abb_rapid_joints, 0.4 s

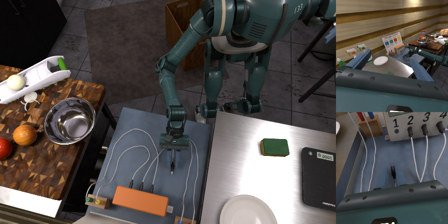R joints 10 39 4 101 -153 61 16, 560 -450 27, 78 -15 -61, -19 -98 0, 20. L joints 61 66 -22 143 -95 43 4, 351 95 403, 54 -84 -7, -79 -47 -39, 110. Torso joints 389. Base. Camera 749 -486 920, -43 4 -90, 12 99 -1
T_ROB_R: MoveAbsJ [10.3,38.7,4.2,100.5,-153.0,60.5,15.6], vmax, fine, tool0;
T_ROB_R: g_MoveTo 19.7;
T_ROB_L: MoveAbsJ [61.1,65.6,-21.7,143.4,-94.7,42.7,4.3], vmax, fine, tool0;
T_ROB_L: g_MoveTo 110.0;
Set_torso [388.9];
Set_base [0.0,0.0,0.0];

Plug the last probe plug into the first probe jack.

T_ROB_R: MoveAbsJ [10.1,38.2,3.9,99.5,-153.5,59.2,15.4], vmax, fine, tool0;
Set_base [0.2,-0.1,0.0];
